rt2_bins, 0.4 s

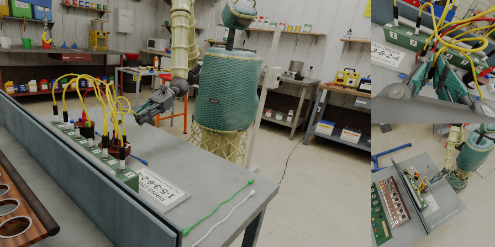R 752 -125 162, 87 -26 -42, -25 -96 6, 12. Base. Camera 1486 366 467, -87 -36 -34, -41 91 11

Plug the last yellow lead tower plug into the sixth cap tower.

0 172 117 125 129 92 130 255 128 128 128
